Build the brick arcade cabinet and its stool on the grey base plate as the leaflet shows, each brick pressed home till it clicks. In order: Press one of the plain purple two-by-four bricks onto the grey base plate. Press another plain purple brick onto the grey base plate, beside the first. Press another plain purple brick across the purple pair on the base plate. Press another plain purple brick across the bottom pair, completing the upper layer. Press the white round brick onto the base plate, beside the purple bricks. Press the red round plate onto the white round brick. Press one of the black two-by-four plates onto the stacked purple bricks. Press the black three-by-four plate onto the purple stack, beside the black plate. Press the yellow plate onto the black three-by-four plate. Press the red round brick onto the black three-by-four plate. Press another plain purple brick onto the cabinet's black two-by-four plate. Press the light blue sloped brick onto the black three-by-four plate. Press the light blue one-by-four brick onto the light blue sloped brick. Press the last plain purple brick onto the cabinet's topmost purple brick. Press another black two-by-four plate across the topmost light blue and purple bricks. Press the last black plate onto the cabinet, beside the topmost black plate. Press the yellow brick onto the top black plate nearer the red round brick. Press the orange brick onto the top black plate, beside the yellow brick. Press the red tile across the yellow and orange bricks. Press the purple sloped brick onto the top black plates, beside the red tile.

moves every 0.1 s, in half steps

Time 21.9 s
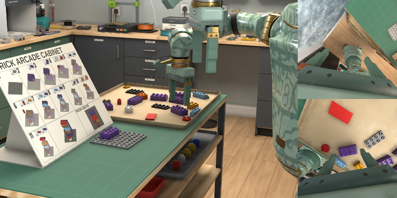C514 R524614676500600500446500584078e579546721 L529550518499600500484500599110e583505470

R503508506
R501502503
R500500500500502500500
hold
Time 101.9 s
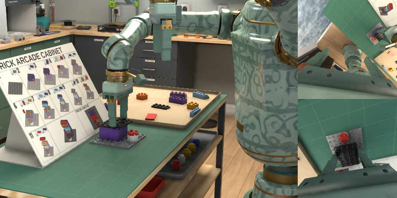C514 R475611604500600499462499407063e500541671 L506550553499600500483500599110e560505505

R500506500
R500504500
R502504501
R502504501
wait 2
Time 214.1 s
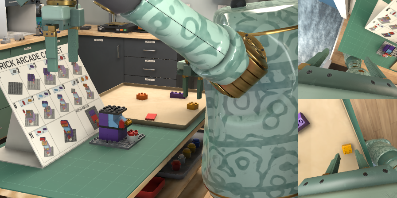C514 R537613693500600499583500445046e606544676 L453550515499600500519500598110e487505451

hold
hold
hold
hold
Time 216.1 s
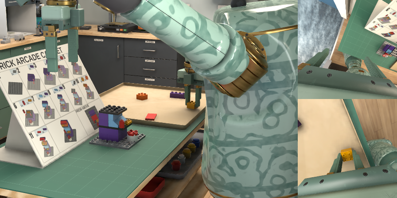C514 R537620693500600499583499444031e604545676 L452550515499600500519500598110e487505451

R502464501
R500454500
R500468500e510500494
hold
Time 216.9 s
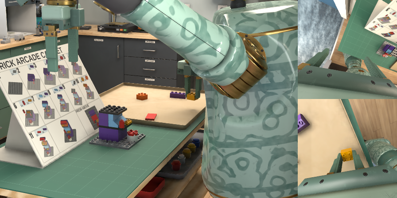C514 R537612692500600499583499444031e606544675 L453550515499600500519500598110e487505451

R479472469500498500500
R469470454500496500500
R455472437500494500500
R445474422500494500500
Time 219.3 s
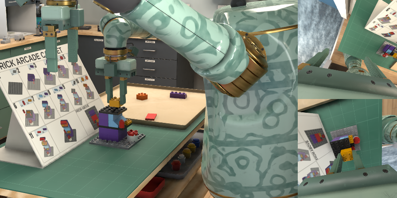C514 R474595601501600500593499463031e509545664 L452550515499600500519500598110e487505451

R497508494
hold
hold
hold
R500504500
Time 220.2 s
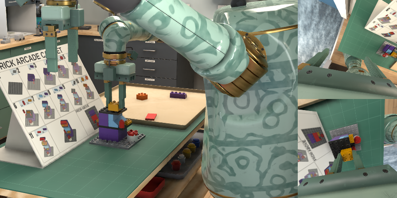C514 R473597600500600500593500463031e508547664 L452550515499600500519500598110e487505451

R501506498
hold
hold
R500508500
R500514500
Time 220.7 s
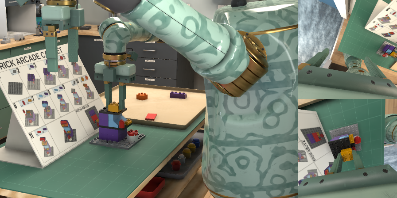C514 R473598600500600500593500463031e508547663 L453550515499600500519500598110e487505451

R500518500
R500518500
hold
hold
R502510501
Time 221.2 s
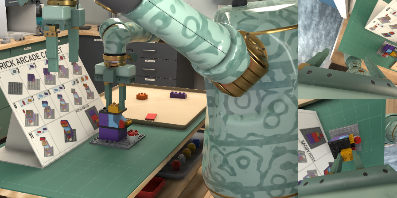C514 R473599600500600499593500463031e508548664 L453550515499600500519500598110e486505451

R502504501
R500502500
hold
hold
hold
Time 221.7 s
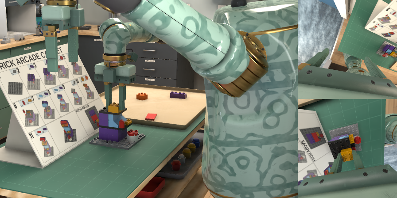C514 R473598600500600499593500463031e508548664 L453550515499600500519500598110e487505451

R502502501500500500510
R502502501500500500508
R500498500
R501484498
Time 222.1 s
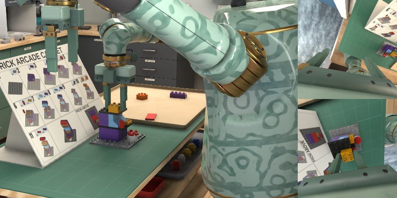C514 R473599600500600499593499463039e508548664 L452550515499600500519500598110e487505451

R502470501
R505460515
R512456535500502500500
R522466566500506500500
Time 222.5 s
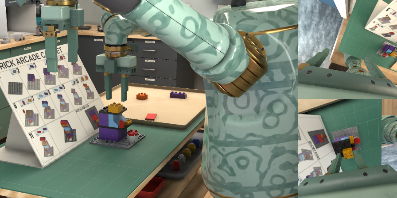C514 R474591604500600499593500462039e511543666 L452550515499600500519500598110e487505451

R529480593501508498507
R533492607501508498500
R532498609500508500500
R530502608500510500500
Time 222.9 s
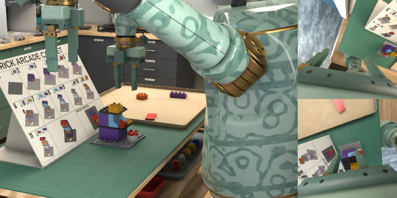C514 R481589625500600499590500457046e529542679 L452550515499600500519500598110e487505451

R527506610503510499500
R522514610503508499500
R520522609501508498500
R519526608500510500500
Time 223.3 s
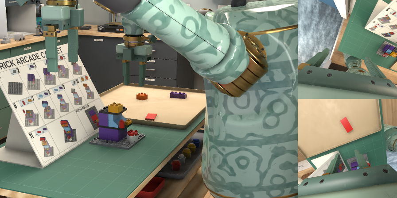C514 R486591648500600499587499451046e547543686 L453550515499600500519500598110e487505451

R516528608502510501500
R513528609503508499500
R511528610503508499500
R507528608502510501500
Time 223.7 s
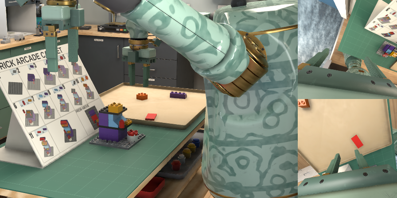C514 R488597671500600499584499445046e559545687 L453550515499600500519500598110e487505451

R506526610502510501500
R504526609502508501500
R502526609502508501500
R500526608503510499500
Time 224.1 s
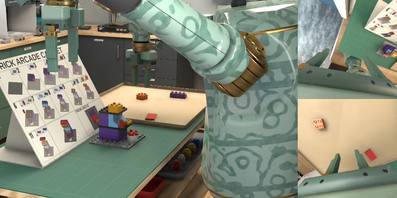C514 R490603695500600499580499440046e561546687 L453550515499600500519500598110e487505451

R501526607503510499500
R500526599502508501500e470500499
R497526589502506501500
R498526572503506502500
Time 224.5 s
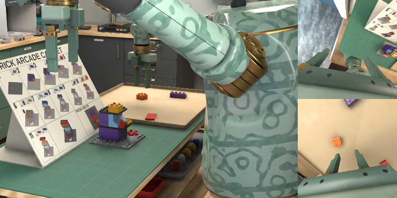C514 R490609716500600499576499435046e555546687 L453550515499600500519500598110e487505451

R499526555
R499522534502502501500
R497518517
R498510508
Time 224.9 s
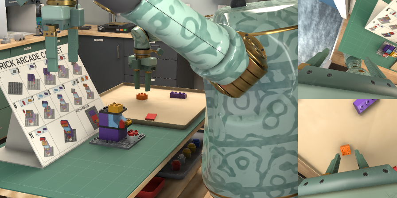C514 R490614724500600499575500434046e550548686 L452550515499600500519500598110e487505451

hold
hold
hold
hold
hold
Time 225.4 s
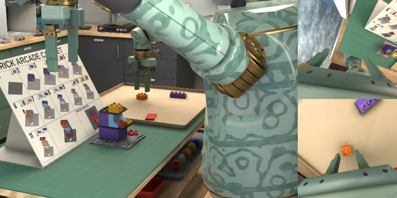C514 R489614725500600500575500434046e550549686 L452550515499600500519500598110e487505451

R499508502
R500516504497500501500
R501522503
R502524501
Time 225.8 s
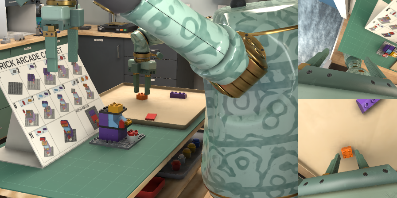C514 R489618725500600498575499434046e548550686 L452550515499600500519500598110e487505451

R500520500
R500514500
R501508498
R501504498
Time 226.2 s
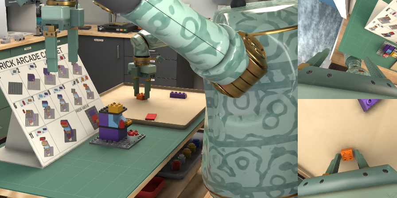C514 R489621725500600498575499434046e548551685 L452550515499600500519500598110e487505451

hold
hold
R500500500500500500460
R502500501500500500460
R502500501500500500466
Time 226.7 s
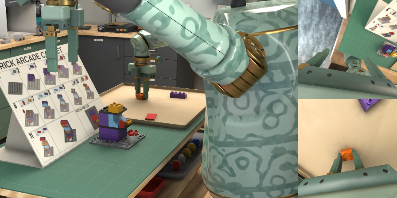C514 R489621725500600498575499434031e548551685 L452550515499600500519500598110e487505451

hold
R500498500
R500490500
R501478498
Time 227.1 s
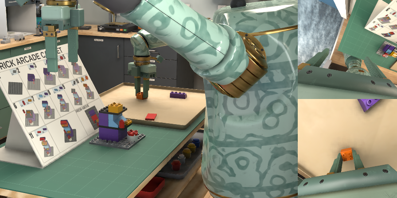C514 R489620725500600499575499434031e548551685 L452550515499600500519500598110e487505451

R503462499
R502452501
R500466500
hold
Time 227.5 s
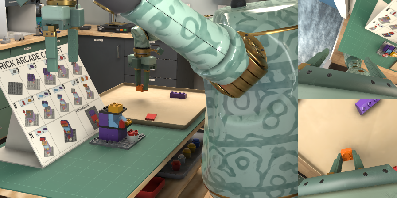C514 R489613725499600499575499434031e549548686 L453550515499600500519500598110e487505451

hold
hold
R503488490
R503478479
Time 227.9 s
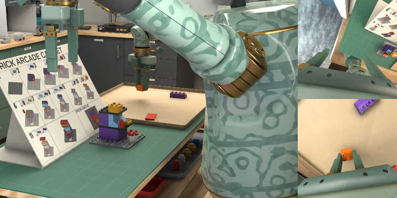C514 R490612724500600499575499434031e550548686 L452550515499600500519500598110e487505451

R502470460500498500500
R502468441500494500500
R502470416500492500500
R503470398498492499500
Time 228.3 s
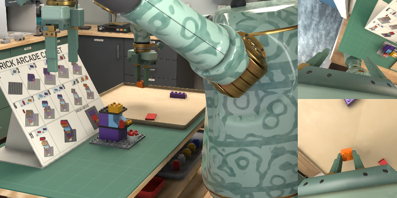C514 R490605710499600500578500437031e558546687 L452550515499600500519500598110e487505451

R503470391498492499500
R501472390498490499500
R501472390498490499500
R499472389497490501500
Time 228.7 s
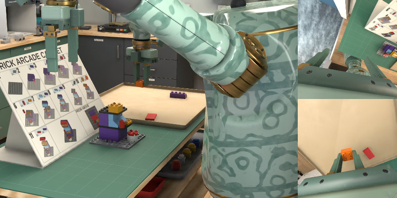C514 R490599687500600500582500442031e563545687 L452550515499600500519500598110e487505451

R497472390497490501500
R495472389498490499500
R492472389498490499500e466490499
R491472391498490499500e456486496
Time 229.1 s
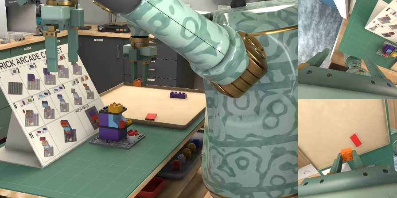C514 R489594663499600500586501448031e558544687 L452550515499600500519500598110e487505451

R488472392498490499500e442486492
R485474390498490499500
R481474390498490499500
R480474391498490499500
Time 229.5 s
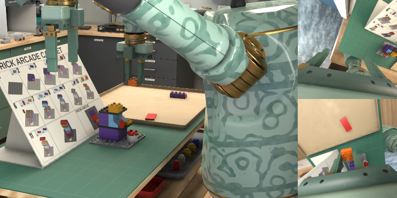C514 R485588641500600500589500454031e544541685 L452550515499600500519500598110e487505451

R477484392498490499500
R474494393497492501500
R473502399497492501500
R474504409499492502500
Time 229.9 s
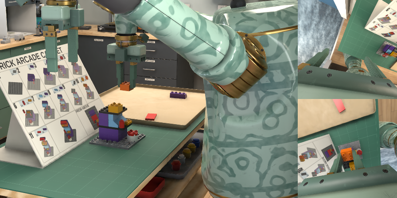C514 R479587619500600500592500460031e526541677 L452550515499600500519500598110e487505451

R478508425500492500500
R485514443
R489516463497496501500
R495514481
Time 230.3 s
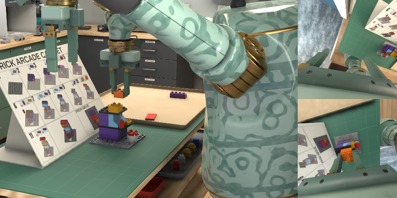C514 R476590608500600499593500464031e515542670 L452550515499600500519500598110e487505451

R499508490
hold
hold
hold
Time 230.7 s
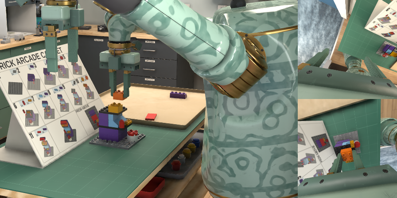C514 R476591607500600499593500464031e514543669 L452550515499600500519500598110e487505451

R501506503
R501512503
R502516501502500501500
R500518500
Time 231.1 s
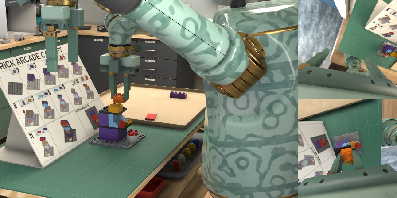C514 R476594608500600500593500464031e514544669 L452550515499600500519500598110e487505451

R501518498
R501518498
R501514498e500500500
R500508500
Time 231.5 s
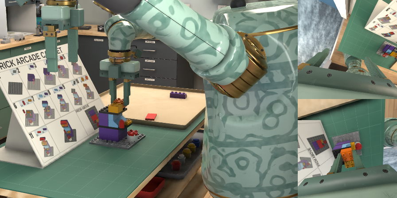C514 R476597607500600500593500464031e514546669 L452550515499600500519500598110e487505451

R500504500
R500506500
hold
hold
R500508500
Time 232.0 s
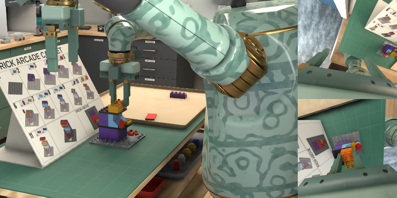C514 R476598607500600500593500464031e514546669 L453550515499600500519500598110e487505451

R500514500
R500518500
R500518500
R500518500
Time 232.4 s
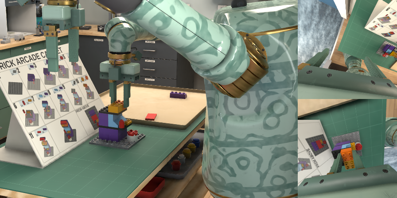C514 R476598607499600499593500464031e514546669 L453550515499600500519500598110e487505451

hold
R500510500
R500504500
R500502500
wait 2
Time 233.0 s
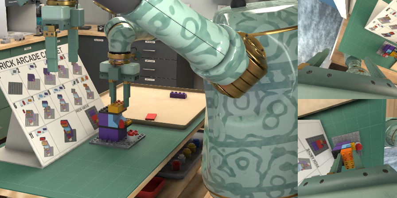C514 R476598607500600499593500464031e514546669 L453550515499600500519500598110e487505451

R500502500502500501510
R500502500502500501508
hold
R502500501500500500500
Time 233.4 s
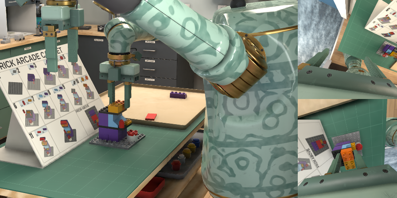C514 R476599607499600500593500464039e514546669 L452550515499600500519500598110e487505451

R503492499
R501480498
R502466504
R509456517
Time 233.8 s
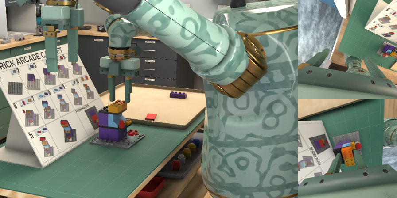C514 R476594608499600500593500464039e514544669 L452550515499600500519500598110e487505451

R522460538500496500500
R536472565500492500500
R546484584501490498507
R548494590501488498500
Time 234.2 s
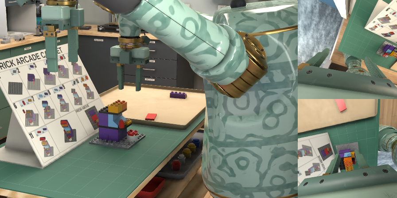C514 R484589623499600500595500469046e527541678 L453550515499600500519500598110e487505451

R545504590501488498500
R540514590501488498500
R536524590501488498500
R534534589500490500500
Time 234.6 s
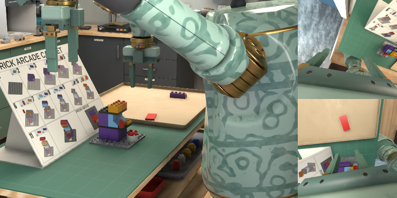C514 R492592642500600499598500478046e547542685 L453550515499600500519500598110e487505451

R531542587500490500500
R527544585503490499500
R523548576503492499500
R519554559500494500500
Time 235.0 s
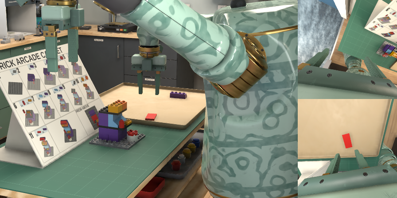C514 R497602659500600500599500484046e563545687 L453550515499600500519500598110e487505451

R512556539500496500500
R506554517
R502542504
R501530498502500501500
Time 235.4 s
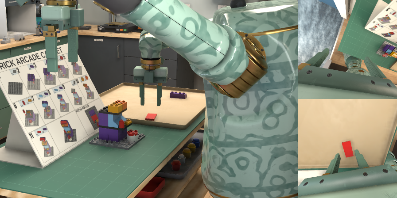C514 R498613662500600500599500485046e566547687 L452550515499600500519500598110e487505451

R501516498
R500506500
R500500500
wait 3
R502508497
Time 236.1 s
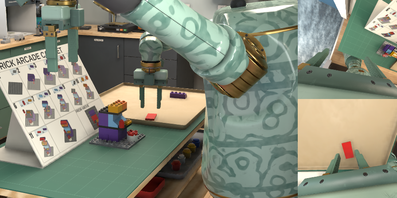C514 R498615662500600500599500486046e565547687 L453550515499600500519500598110e487505451

R504516493
R503526495
R501532498
R502528501
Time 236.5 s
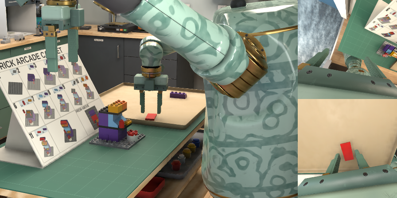C514 R499620661500600500599500486046e564548687 L453550515499600500519500598110e487505451

R502518501
R500508500
R501504498
hold
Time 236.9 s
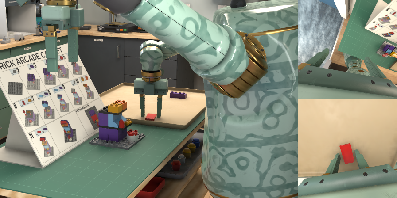C514 R499623662500600500599500485046e564549687 L453550515499600500519500598110e487505451

hold
R502500501500500500460
R502500501500500500460
R500498500500500500469
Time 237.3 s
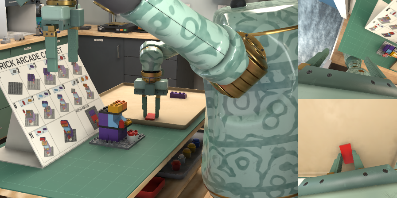C514 R499623662500600500599500485031e564549687 L453550515499600500519500598110e487505451

R500498500
R500498500
R501490498
R501478498
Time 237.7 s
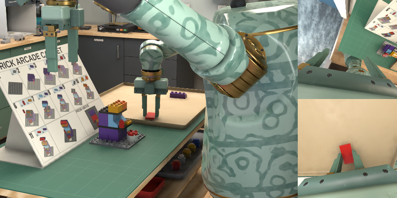C514 R499621661500600500599500486031e564549687 L452550515499600500519500598110e487505451

R500460500
R500450500
R500464500
hold
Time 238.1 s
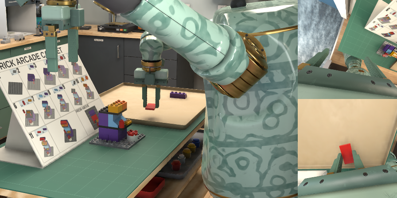C514 R499614661500600500599500485031e565547687 L453550515499600500519500598110e487505451

hold
hold
R501484498
R501468498
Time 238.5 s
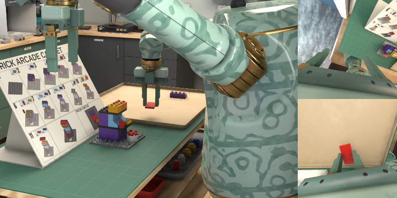C514 R499611661500600500599500486031e566547687 L452550515499600500519500598110e487505451

R500450496
R497438485501502498500
R487434455501504498500e465486501
R477436424500508500500e441482498
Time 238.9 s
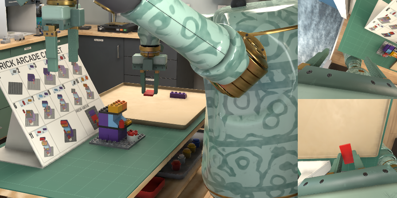C514 R497599655500600501599500483031e563545687 L453550515499600500519500598110e487505451

R471444407498510499500e421480494
R468452403498512499500
R465460401498512499500
R461470399498512499500
